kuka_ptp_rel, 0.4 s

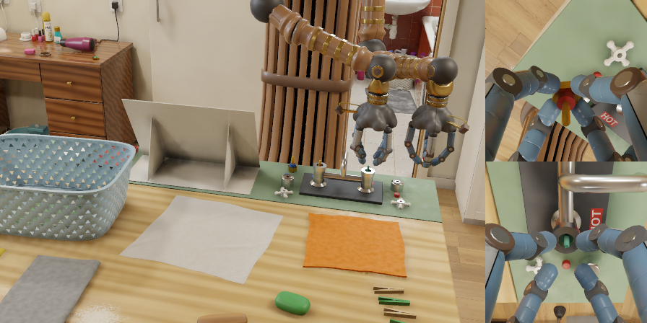R joints -26 54 -79 51 55 -75 -63, 504 340 128, 0 0 -100, -78 62 0, 37, tips 0 -28 179, 28 0 179, 0 28 179, -28 0 179. L joints 4 3 31 103 -1 -105 149, 471 506 132, 0 0 -100, 100 8 0, 22, tips 0 20 178, 22 0 178, 0 -21 179, -22 0 179. Torso joints 620. Base. Camera 2168 461 899, -85 -27 -44, -32 95 2

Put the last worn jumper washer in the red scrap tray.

R: PTP_REL {A1 -2.40, A2 -0.79, A3 0.79, A4 -4.92, A5 0.09, A6 2.86, A7 -1.95}
R: GRIP(23.9)
R: SET_thumb({thumb_x 0.0, thumb_y 7.6, thumb_z 0.1})
R: SET_index({index_x -7.9, index_y 0.0, index_z 0.3})
R: SET_middle({middle_x 0.2, middle_y -7.6, middle_z -0.1})
R: SET_ring({ring_x 7.1, ring_y 0.0, ring_z 0.2})
L: GRIP(7.0)
